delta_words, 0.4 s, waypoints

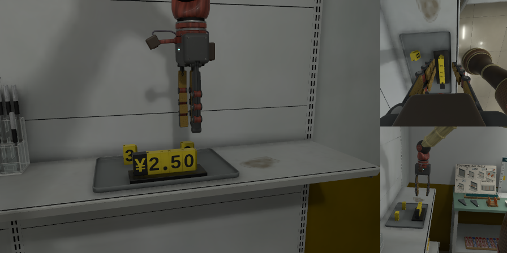R 4 123 650, 1 100 2, 24 1 -97, 49. Base. Camera 255, 0 21 98, 100 1 0

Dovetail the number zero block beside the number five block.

R right 4 up 37 near 18 tipaway 0 open 1 B500500500
